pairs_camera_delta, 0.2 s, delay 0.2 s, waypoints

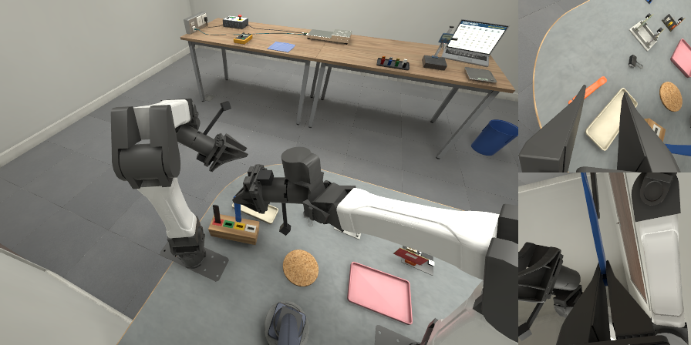R -56 71 563, -93 0 37, -27 69 -67, 5. L -48 -67 681, 81 43 39, 13 52 -84, 40. Camera 643, 0 -66 -75

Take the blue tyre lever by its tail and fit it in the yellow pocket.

R: position x=-1 y=+11 z=+9 rotation rx=+2.0 ry=-0.5 rz=-2.9 grip=-4 | L: position x=+0 y=+0 z=+0 rotation rx=+0.4 ry=-0.2 rz=+0.2
